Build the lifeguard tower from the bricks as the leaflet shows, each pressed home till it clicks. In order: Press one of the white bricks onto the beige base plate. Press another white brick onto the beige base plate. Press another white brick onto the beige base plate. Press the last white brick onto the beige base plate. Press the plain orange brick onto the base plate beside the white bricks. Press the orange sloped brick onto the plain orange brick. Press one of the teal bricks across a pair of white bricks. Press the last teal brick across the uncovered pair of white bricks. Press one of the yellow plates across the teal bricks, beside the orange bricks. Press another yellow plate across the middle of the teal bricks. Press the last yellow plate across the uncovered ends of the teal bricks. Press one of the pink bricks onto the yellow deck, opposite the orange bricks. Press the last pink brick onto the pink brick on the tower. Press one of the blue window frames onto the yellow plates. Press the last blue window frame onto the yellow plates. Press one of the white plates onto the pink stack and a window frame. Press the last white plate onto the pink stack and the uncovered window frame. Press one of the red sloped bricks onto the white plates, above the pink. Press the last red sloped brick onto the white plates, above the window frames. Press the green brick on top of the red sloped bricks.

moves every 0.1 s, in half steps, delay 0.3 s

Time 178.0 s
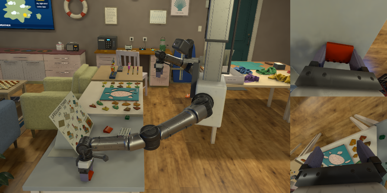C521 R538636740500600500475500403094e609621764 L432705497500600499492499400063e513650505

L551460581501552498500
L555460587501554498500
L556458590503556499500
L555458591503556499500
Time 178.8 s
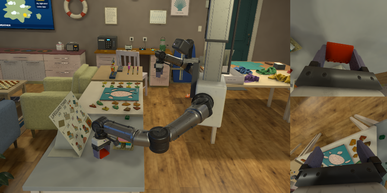C521 R538636740500600500475500403094e609621764 L449689525499600500435499424063e523645491

L555462591501558498500
L555464591502556501500
L555470591503554499500
L552476588501552498500e474494529
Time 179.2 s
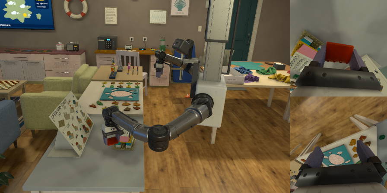C521 R538636740500600500475500403094e609621764 L460680544499600499410499456063e522643491

L544492575500546500500
L534506558500538500500
L521520534501524498500
L510522514501514498500
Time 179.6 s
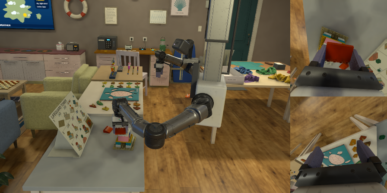C521 R538636740500600500475500403094e609621764 L471675562499600500400499493063e518642496

L501518503
L498510499
L498504499
hold
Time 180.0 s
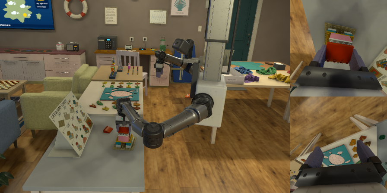C521 R538636740500600500475500403094e609621764 L474678569500600500400500509063e516644499

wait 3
L500502500499500502500
L498506499499502502500
hold
L500504500
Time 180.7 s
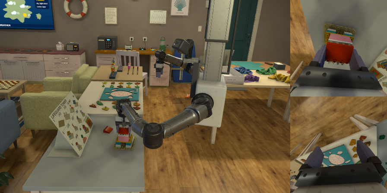C521 R538636740500600500475500403094e609621764 L474679569500600500400500509063e516644499

L500506500
L500506500
L500506500
hold
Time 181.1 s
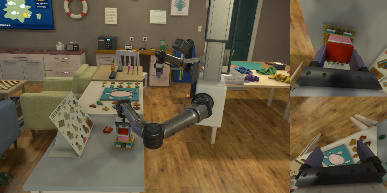C521 R538636740500600500475500403094e609621764 L474680569499600500400499510063e516644499

hold
L500510500
L500514500
L500520500
L500524500
L500530500
L500534500
L500532500
hold
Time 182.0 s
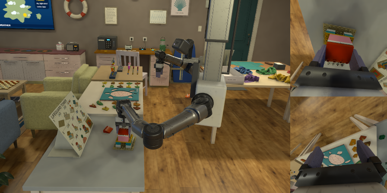C521 R537636739500600500475500403094e609621764 L474681569499600500400499510063e516645499

hold
L502514501498500499510
L502502501498500499511
L502500501
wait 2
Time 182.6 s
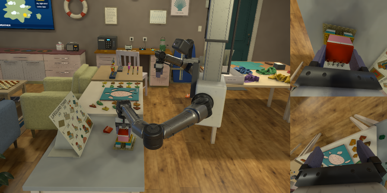C521 R537636739500600500475500403094e609621764 L474681569499600501401499510063e516645499

L498494499
L500480500
L499462504500504500500
L486450520500522500500
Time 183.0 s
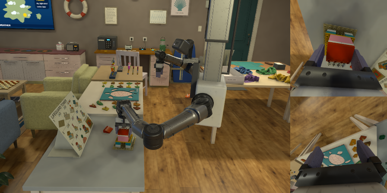C521 R538636740500600500475500403094e609621764 L474681569499600500401499510074e516645499

L468450544500546500506
L455470568500562500500
L447494583500570500500e449490583
L445512588500572500500
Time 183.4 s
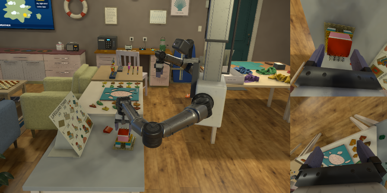C521 R538636739500600500475500403094e609621764 L473675570499600500401499516074e514643501

L443518588500572500500
L444524586500572500500
L444530586502572501500
L446536586502572501500
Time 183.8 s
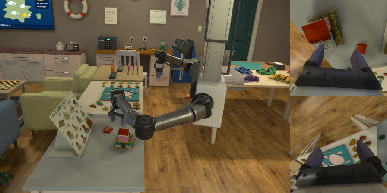C521 R538636740500600500475500403094e609621764 L463672586500600500420500559080e504641517

L448542581499570502500
L453554574499570502500
L459566564499568502500
L471572543502560501500
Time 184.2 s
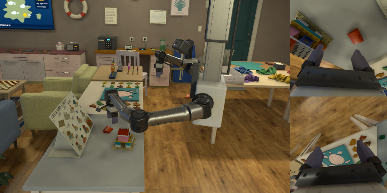C521 R538636740500600500475500403094e609621764 L451677603501600501459500591080e497642537

L483568523502550501500
L493554508501536503500
L497538501499524502500e502510505
L500520500499514502500
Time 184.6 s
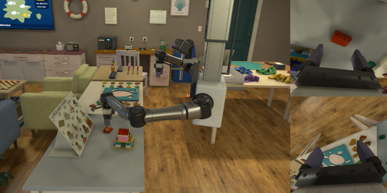C521 R538636740500600500475500403094e609621764 L442689616501600500506500600080e496646554

hold
hold
hold
L497512501
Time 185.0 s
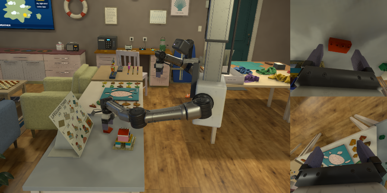C521 R538636740500600500475500403094e609621764 L441697617500600500525500597080e496649556

L495524502
L497530501
L500528500500500500490
L500524500
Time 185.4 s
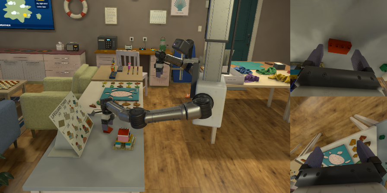C521 R538636740500600500475500403094e609621764 L441699617500600500526500597080e496649556

L500518500
L500510500
hold
hold
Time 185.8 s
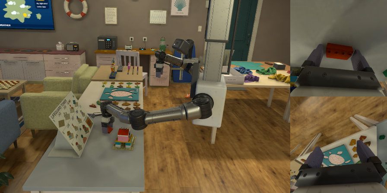C521 R538636740500600500475500403094e609621764 L441704617500600500526500597077e497652558

L500500500500500500460
L500500500500500500460
L500500500500500500460
L500500500500500500490
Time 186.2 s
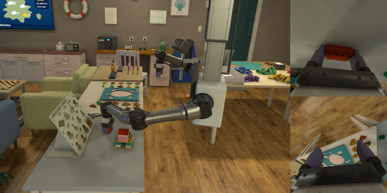C521 R538636740500600500475500403094e609621764 L441705617500600500526500597066e497652558

L500500500500500500490
L500500500500500500490
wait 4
L501484498500492500500
L505466493500482500500
L517450477500464500500
L532444461501446498500
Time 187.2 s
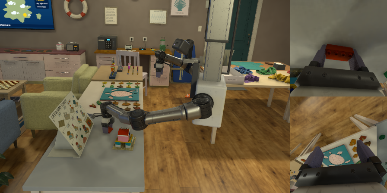C521 R538636740500600500475500403094e609621764 L441705617500600500525500597063e497652558

L545440449501436498500e503482420
L549442444501432498500e506478417
L551442444500430500500
L552442443499428497500
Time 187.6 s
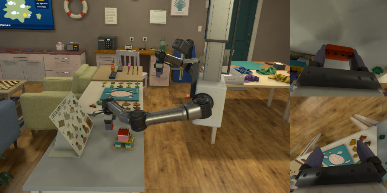C521 R538636740500600500475500403094e609621764 L446695612500600500496500600063e496650550

L552442443499428497500
L552444441501428498500
L552446441500428500500
L556452438499430497500
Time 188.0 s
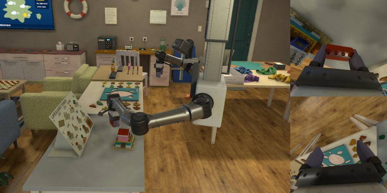C521 R538636740500600500475500403094e609621764 L456683600500600500448500586063e499646533

L556466436499432497500
L556484438501434498500
L543512454501440498500
L526534471501452498500
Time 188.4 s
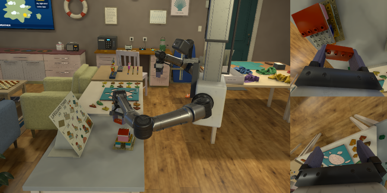C521 R538636740500600500475500403094e609621764 L467672588500600500413500550063e503643519

L511538489499470497500e511508483
L503530497498486499500e505504493
L500518500
L500512500
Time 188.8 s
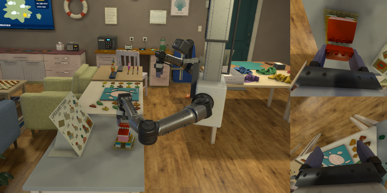C521 R538636739500600500475500403094e609621764 L475676580500600501401500513063e510645508

hold
hold
hold
hold
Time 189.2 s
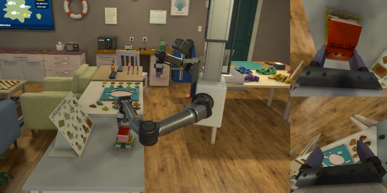C521 R538636740500600500475500403094e609621764 L475679580500600500401500510063e510646507

hold
L499502497
L497504497
L495504496
L497502497
L499502497
L501502498
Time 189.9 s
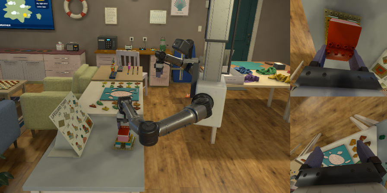C521 R538636740500600500475500403094e609621764 L475680579500600500401500510063e510646507

L501504498
L501506498
hold
L500504500
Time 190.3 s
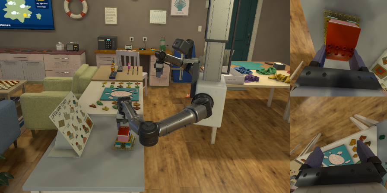C521 R538636740500600500475500403094e609621764 L475680579500600500401500510063e511646507

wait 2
L500510500
L500514500
L500520500
L500524500
L500530500
L500534500
hold
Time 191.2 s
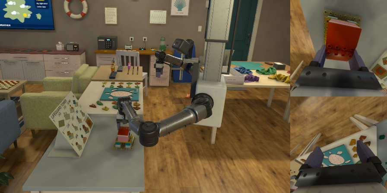C521 R537636739500600500475500403094e609621764 L475681579500600500401500510063e511646506

hold
L502514501500500500510
L502502501500500500511
L502500501
hold
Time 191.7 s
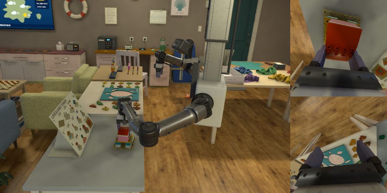C521 R537636739500600500475500403094e609621764 L474681579500600500401500510063e511647506

hold
L498496499
L500482500
L500462504
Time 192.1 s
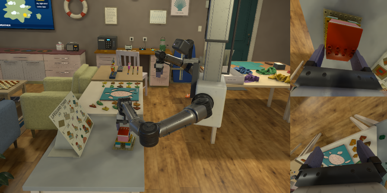C521 R538636740500600500475500403094e609621764 L475681579500600500401500510074e511647506

L499442519
L498436540500502500474
L498460572e464462557
L500492596500502500500e461474575
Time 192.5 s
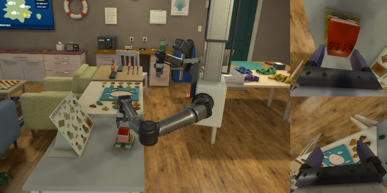C521 R538636740500600500475500403094e609621764 L475676579500600500401500510074e510645507

L500516607500504500500e462496590
L499526609500504500500e466512596
L500536607e471514594
L499534604500502500500
